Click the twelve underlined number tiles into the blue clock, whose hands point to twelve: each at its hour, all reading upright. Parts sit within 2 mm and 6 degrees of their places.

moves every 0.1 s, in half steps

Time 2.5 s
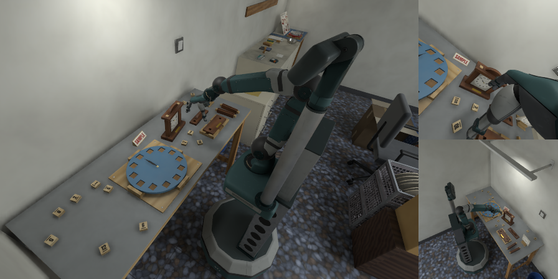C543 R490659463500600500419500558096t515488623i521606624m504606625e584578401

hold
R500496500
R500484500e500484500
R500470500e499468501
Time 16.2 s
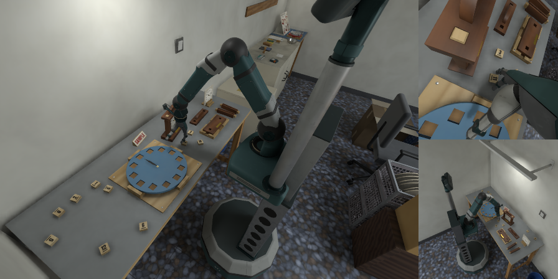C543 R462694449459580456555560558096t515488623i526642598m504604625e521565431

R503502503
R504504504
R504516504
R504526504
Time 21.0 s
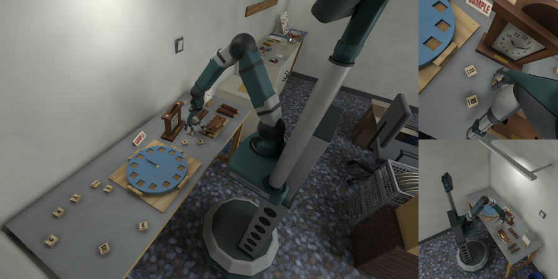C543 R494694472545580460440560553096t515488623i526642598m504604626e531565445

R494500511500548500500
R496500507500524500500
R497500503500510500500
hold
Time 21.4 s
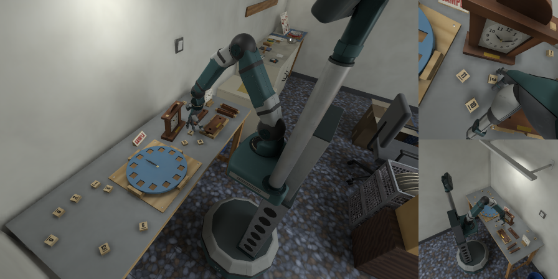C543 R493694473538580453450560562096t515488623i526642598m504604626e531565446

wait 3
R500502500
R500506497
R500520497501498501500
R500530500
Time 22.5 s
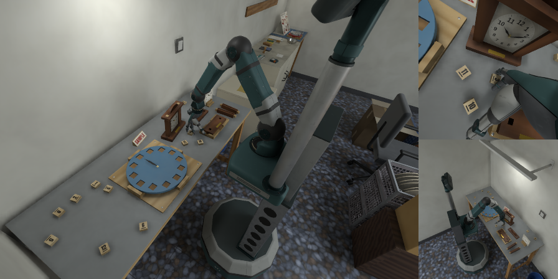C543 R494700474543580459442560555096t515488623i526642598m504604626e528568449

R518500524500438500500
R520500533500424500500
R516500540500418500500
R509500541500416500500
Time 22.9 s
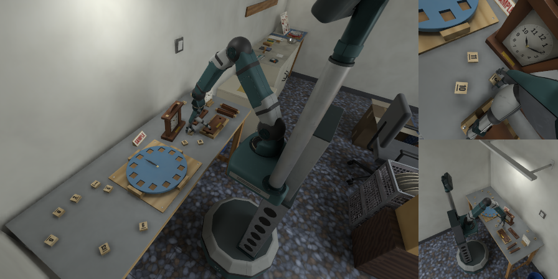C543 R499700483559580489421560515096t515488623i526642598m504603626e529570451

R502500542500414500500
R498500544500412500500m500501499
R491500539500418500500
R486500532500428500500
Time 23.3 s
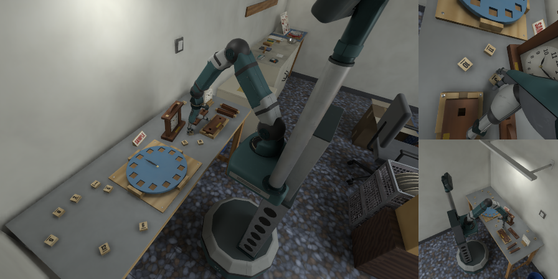C543 R497700493554580526428560466096t515488623i526642598m504603625e528572453

R488500522500450500500
R494500511500474500500m499501500
R498500504500490500500
Rm500500501
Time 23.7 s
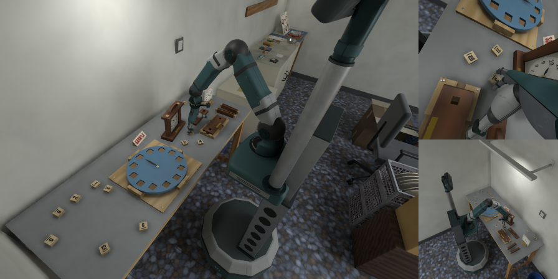C543 R496700496548580536436560453096t515488623i526642598m504604625e527573454

hold
hold
R500486500m501500500
R500470500
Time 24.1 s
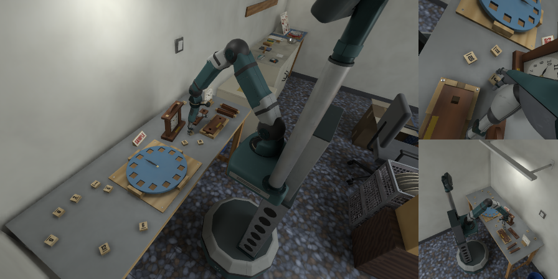C543 R496698496548580536435560453096t515488623i526642598m504604626e528572454

R500442497
R502424493500504500500m499500499
R502436473500514500500
R501462449500524500500
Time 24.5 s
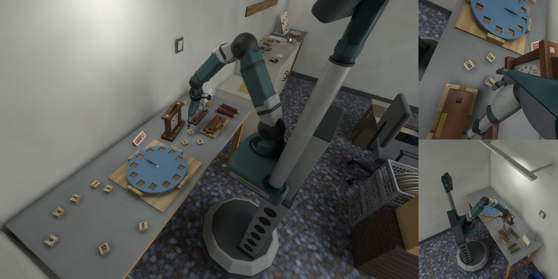C543 R496685492550580532432560458096t515488623i526642598m504604625e533565447

R501484419499538499500
R500496395499548499500
R498500394500548500500
R498500408500542500500
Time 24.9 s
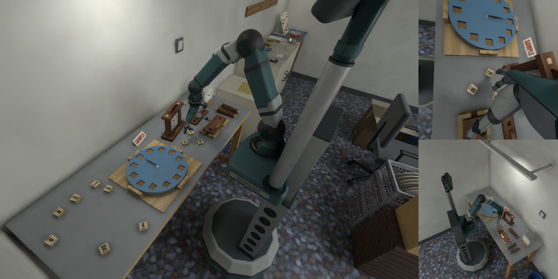C543 R496684469558580514422560482096t515488623i526642598m504604625e535559437

R499500438499528499500
R498500469500514500500
R499502487
R500500497
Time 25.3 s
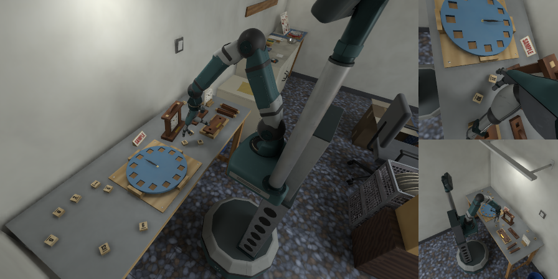C543 R496684463559580508420560490096t515488623i526642598m504604625e536557433

hold
hold
hold
B500500496
B500500489
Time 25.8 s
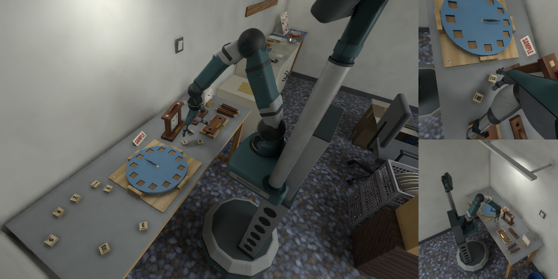C543 R496684463559580508420560491096t515488623i526642598m504604625e536557434

B500500481
B500500474
R501500501 B500500467
B500500459
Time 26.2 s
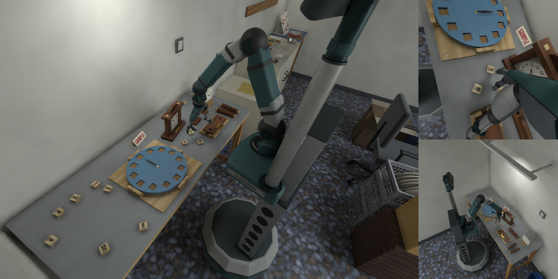C543 R502684471560580502420560498096t515488623i526642598m504604625e538557437

B500500453
B500500447
B500500441
R502500501 B500500436
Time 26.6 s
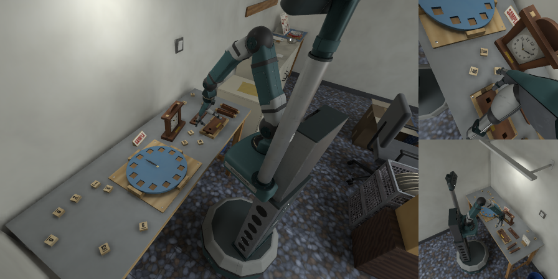C543 R515684483559580492421560511096t515488623i526642598m504604625e545557444

B500500432
B500500428
B500500424
B500500421
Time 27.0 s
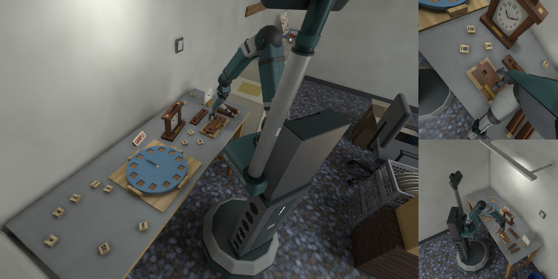C543 R535684497556580479425560529096t515488623i526642598m504604625e555557451

B500500420
B500500419
B500500417
B500500417
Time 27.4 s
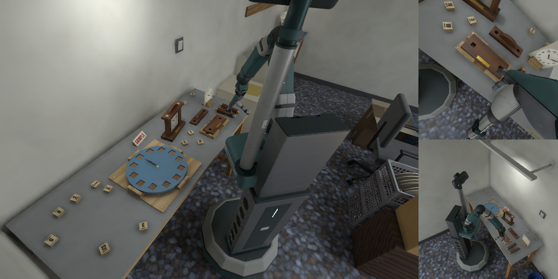C543 R561684506549580466435560546096t515488623i526642598m504604625e568557457

B500500419
B500500421
B500500422
B500500425
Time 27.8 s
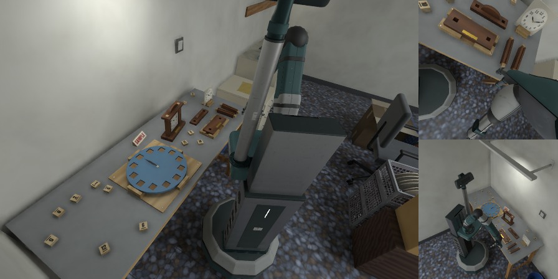C543 R586684508539580455448560561096t515488623i526642598m504604625e582557459

B500500429
B500500434
B500500439
B500500444
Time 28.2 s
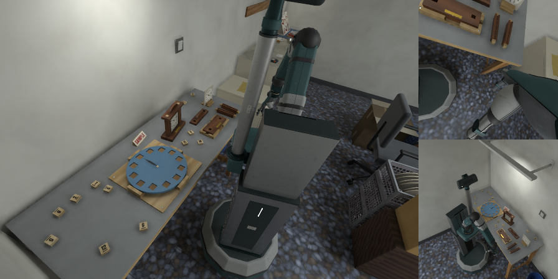C543 R607684505530580448461560570096t515488623i526642598m504604625e594557458

B500500450
B500500456
B500500463
B500500470
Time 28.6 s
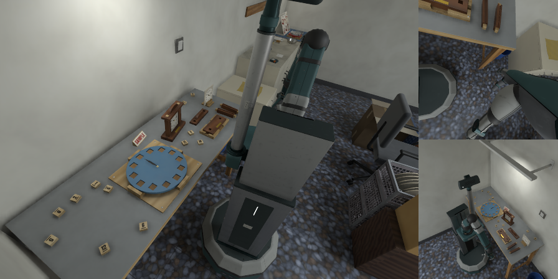C543 R620684501523580445470560574096t515488623i526642598m504604625e602557456

R498500501 B500500477
B500500484
R498500501 B500500492
B501500501
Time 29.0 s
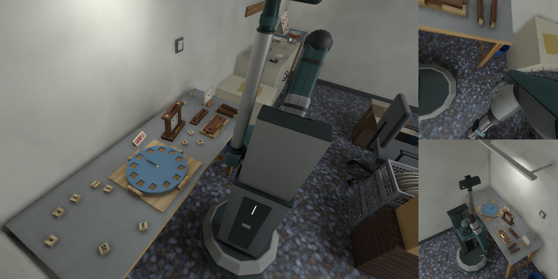C543 R624684500521580444473560576096t515488623i526642598m504604625e604557455

B503500510
B507500520
B510500529
B513500537
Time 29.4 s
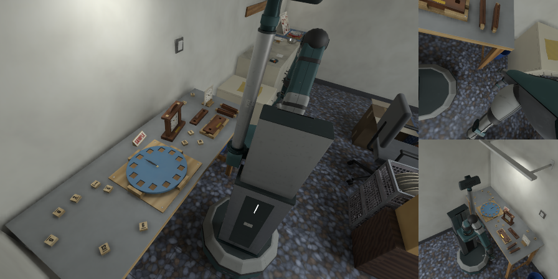C543 R619684506524580445468560574096t515488623i526642598m504604625e602557458

R498500501 B516501546
B519501554
B521501559
B523501565
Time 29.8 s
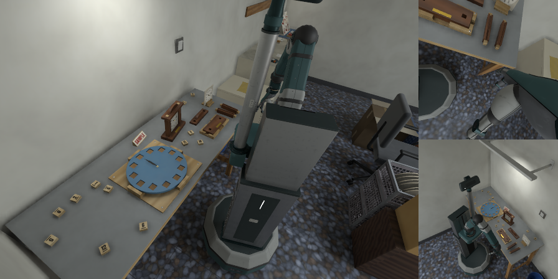C543 R603684518533580450456560567096t515488623i526642598m504604625e596558468

B525502571
B527502575
R498500500 B527502576
B528502578
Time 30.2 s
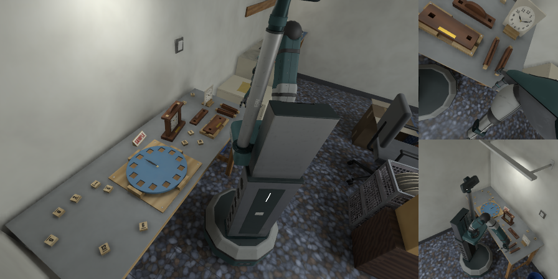C543 R579684531544580459442560555096t515488623i526642598m504604625e584558480

B529502580
B529502580
B528502579
B527502576
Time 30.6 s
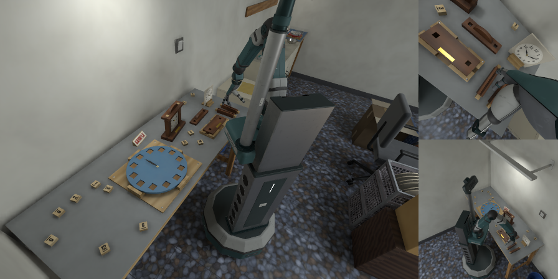C543 R551684538552580471430560539096t515488623i526642598m504604625e568558490

B526502572
B524502567
B522502562
B520502556
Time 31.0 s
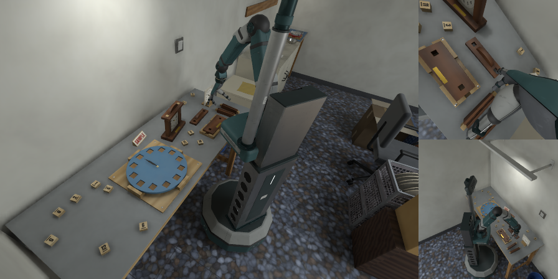C543 R527684539557580482424560524096t515488623i526642598m504604625e553558495

B518501548
R502500501 B515501540
B511501533
B508501525
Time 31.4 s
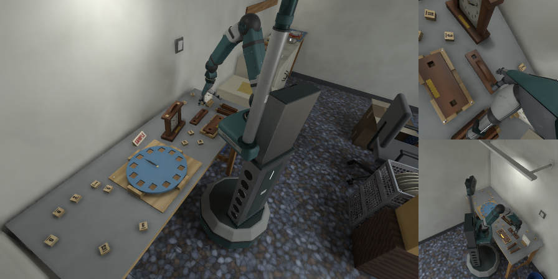C543 R514684537559580489421560515096t515488623i526642598m504604625e543558497

B505501515
R502500501
hold
hold
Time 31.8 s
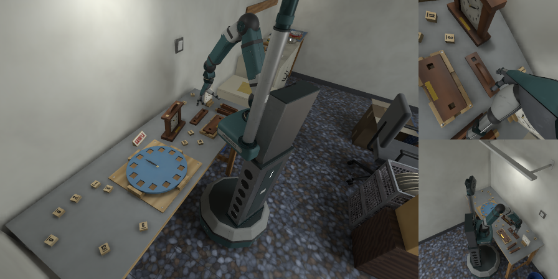C543 R512684537559580490421560514096t515488623i526642598m504604625e541558497

hold
hold
R500492500 B500500500
R500484500
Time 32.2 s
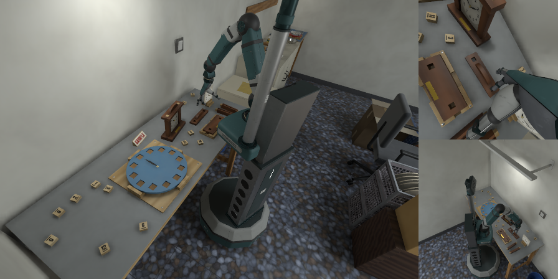C543 R512683537559580490421560514096t515488623i526642598m504604625e542557497

R496482507500496500500
R488486518500490500500
R465492547500474500500
R440498579500456500500
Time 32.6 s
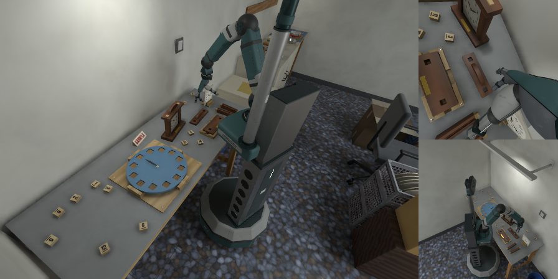C543 R507680545560580499420560502096t515488623i526642598m504604625e541558498

R417500605498442499500
R403502617500432500500
R397506619500430500500
R403512608500436500500
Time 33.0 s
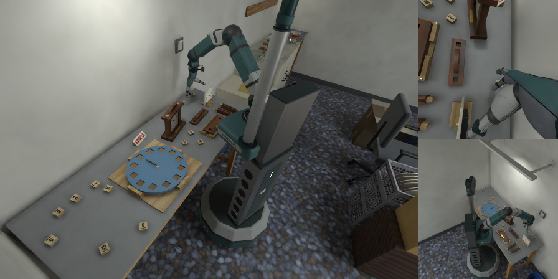C543 R485681571554580527429560463096t515488623i526642598m504604625e528573512

R427534581502452501500
R454554550502470501500
R477550524502486501500
R494534506
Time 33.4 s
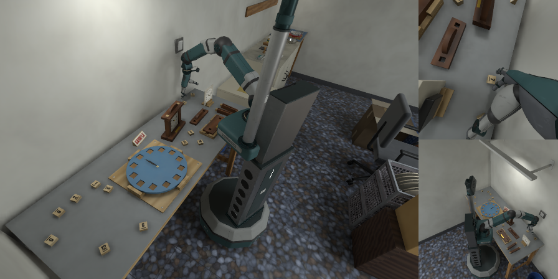C543 R476690581548580537438560450096t515488623i526642598m504604625e519590520

R500514500
R501504498502500501500
hold
hold
hold
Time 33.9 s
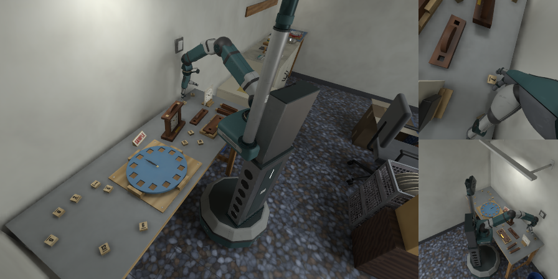C543 R476692581547580537437560450096t515488623i526642598m504604625e519590520

R500502500
R500508500
R502526501
R502540501
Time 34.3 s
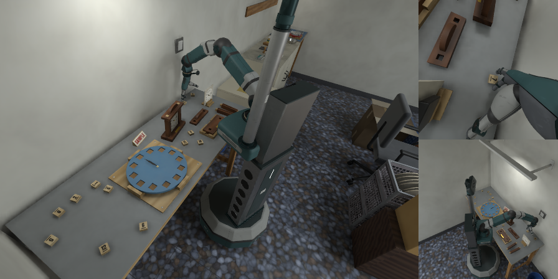C543 R477696581547580537437560450096t515488623i526642598m504604625e519591521

R500536500
R501526498500502500500
R504514493502514501500
R510504487502532501500
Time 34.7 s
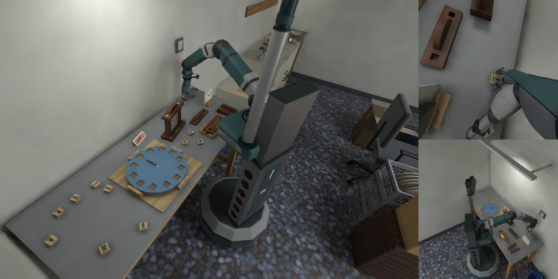C543 R477700580550580534434560456096t515488623i526642598m504604625e518594522

R513498477500552500500
R513498468500570500500
R510500462500580500500
R505500459500582500500
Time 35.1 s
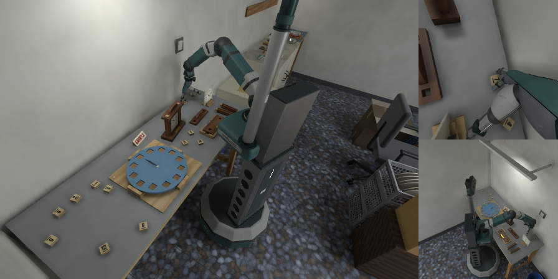C543 R480700571560580503420560496096t515488623i526642598m504604625e519590521

R498500458500582500500
R493500459500582500500
R486500463500580500500m501500501
R481500464500578500500
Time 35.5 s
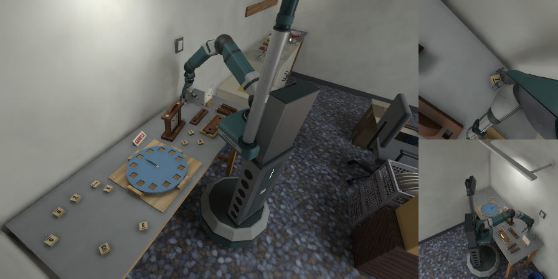C543 R477700561550580468432560543096t515488623i526642598m504604625e520586518

R478500469500572500500
R480500478500562500500
R486500488500542500500
R492500493500520500500
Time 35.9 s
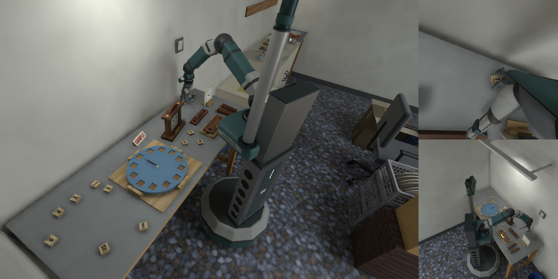C543 R473700556534580451454560566096t515488623i526642598m504603626e519585516

R495500497500508500500
Rm499500499
hold
hold
R502488501
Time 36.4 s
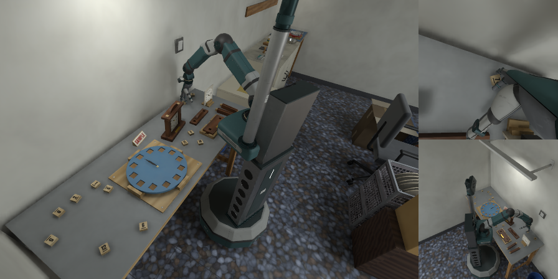C543 R473700556533580450456560567096t515488623i526642598m504603625e519585516

R502474501
R502462501
R503458506
R511470529
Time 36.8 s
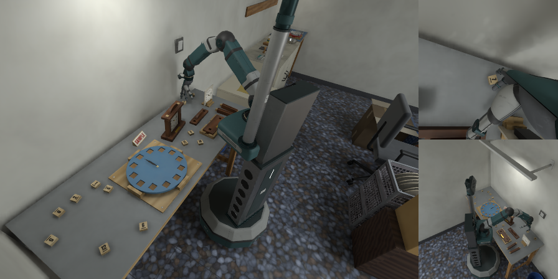C543 R473693557533580450456560567096t515488623i526642598m504603625e521581514

R523488554498502499500
R537498582
R546502599500502500500
R546502599
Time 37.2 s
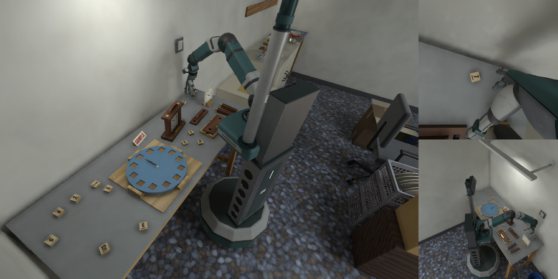C543 R480691573533580449457560567096t515488623i526642598m504603625e525586522

R541500587500502500500
R527500559
R513500530
R503498511
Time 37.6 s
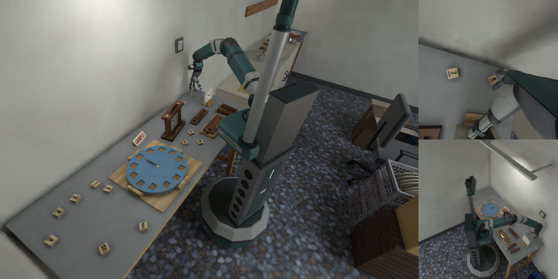C543 R487691587532580449458560568096t515488623i526642598m504603625e528593529

R501500503
hold
hold
hold
R500490500
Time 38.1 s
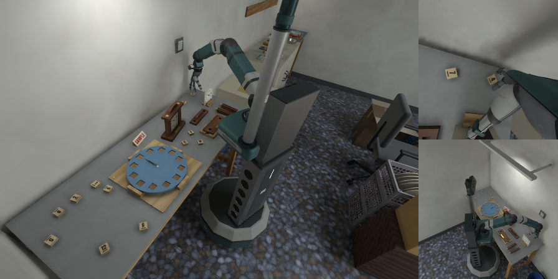C543 R487691587532580449457560568096t515488623i526642598m504603625e528593529

R500478500
R502466501
R504462505502502501500
R519476520505504503500
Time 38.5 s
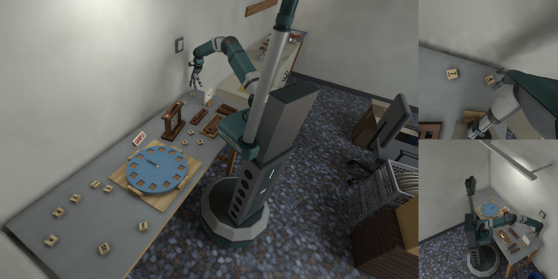C543 R487685588531580449458560568096t515488623i526642598m504603625e529590528

R535496536509508505500
R551508556514514508500
R566512571519518511500
R573514579524518511500
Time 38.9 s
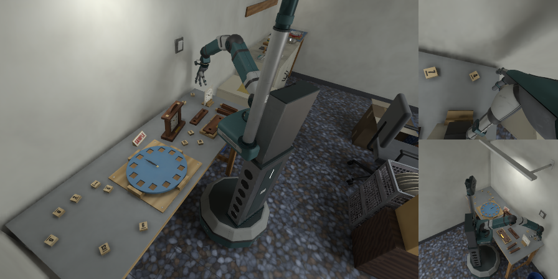C543 R497686599522587455462550578096t515488623i526642598m504603625e536588530

R572514581522518510500
R564514574520516509500
R555512565519512506500
R537508544513508505500
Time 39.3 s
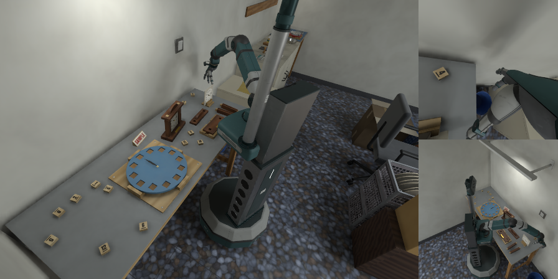C543 R511689616512594467469535588096t515488623i526642598m504603625e544589534

R521504523508504502500
R509502509
hold
hold
B500500499
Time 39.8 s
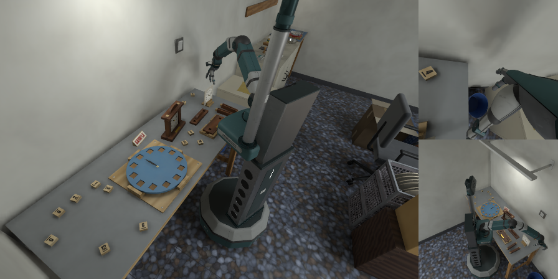C543 R513690619510595470470532590096t515488623i526642598m504603625e545590535

B500500489
B500500472
R504500502 B500500459
B500500457
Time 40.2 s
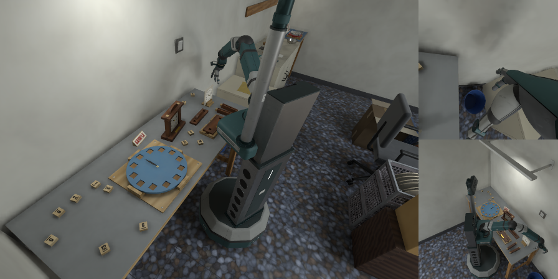C543 R526690623508595469477532592096t515488623i526642598m504603625e551590537

B500500467
B499500485
R496500499 B492500501
B478500511
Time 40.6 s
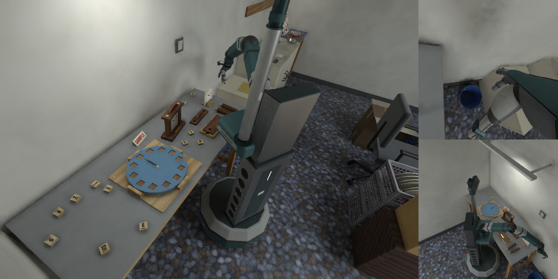C543 R536690625506595469482532593096t515488623i526642598m504603625e557590538

B463499517
B452499522
B446499522
R500500500 B445499522
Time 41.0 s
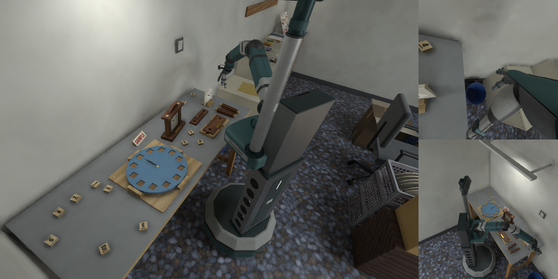C543 R536690605508595469477532592096t515488623i526642598m504603625e562590520

B450499521
B460499517
B474499511
B489500504
